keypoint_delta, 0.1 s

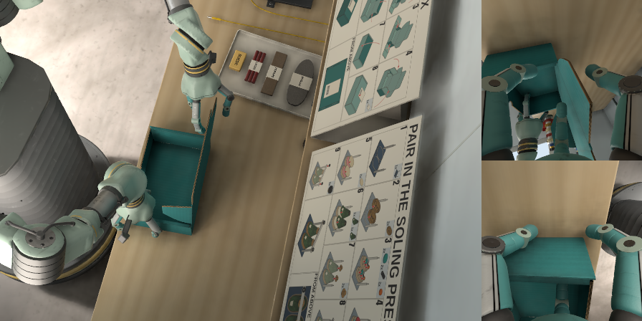R -195 1570 410, 6 99 -14, -73 14 67, 73, tips 0 -45 147, 39 23 147, -38 22 146. L -31 1434 649, 15 92 -37, 97 -6 25, 74, tips 0 45 147, 39 -23 147, -39 -22 146. Base. Camera 1593, 3 94 35, 100 -4 0

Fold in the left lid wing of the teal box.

R502509502510495484491502503t500500500i501500500m477500501 L489500500499502512521492480i500500500m500500500
